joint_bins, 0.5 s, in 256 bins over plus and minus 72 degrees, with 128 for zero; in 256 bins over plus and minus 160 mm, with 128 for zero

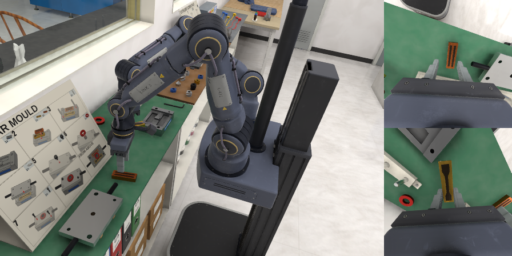R joints -20 65 37 74 -51 73 18, 459 130 66, 1 1 -100, -78 62 0, 26. L joints -6 19 -23 116 -18 43 7, 381 316 57, 0 0 -100, -20 98 0, 46. Torso joints 509. Base. Camera 45 984 724, 16 -81 -56, -95 -27 13

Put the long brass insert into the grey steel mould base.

157 101 142 182 124 116 90 0 132 132 128 124 130 127 123 107 128 128 128 128
